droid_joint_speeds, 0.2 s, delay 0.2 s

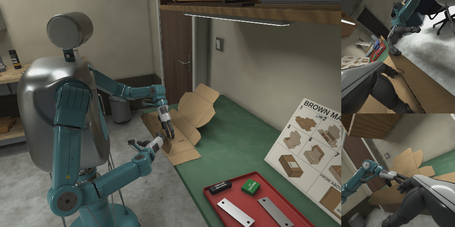R joints -17 30 -7 121 100 -39 -4, 327 -97 905, -10 96 -26, 98 14 11, 84, tips 15 -3 125, 21 96 126, 6 94 125. L joints 50 18 -55 97 63 -71 -35, 441 -16 866, 10 -3 -99, 0 100 -3, 96, tips 13 9 124, 20 -104 125, 2 -106 124. Torso joints 307. Base. Camera 143 -991 1496, 28 84 -46, 94 -34 -5

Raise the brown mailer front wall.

[0.00, 0.00, 0.00, -0.01, 0.00, 0.00, 0.00, 0.08, 0.000, 0.000, 0.000, 0.000, 0.000, 0.000, -0.003, 0.005, -0.001, 0.00, 0.00, 0.00, -0.01, 0.00, 0.00, 0.00, 0.00, 0.000, 0.000, 0.000, 0.000, 0.000, 0.000, 0.000, 0.000, 0.000, 0.000, 0.000, 0.000, 0.00]
